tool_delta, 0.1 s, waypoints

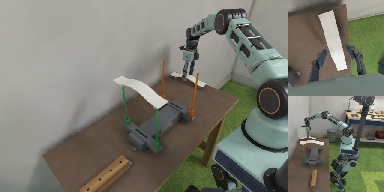R 272 648 1039, 0 100 -1, 65 0 76, 78. Base. Camera 704, -2 62 79, 100 4 0

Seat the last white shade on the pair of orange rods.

R500500499500500501467 B500500500
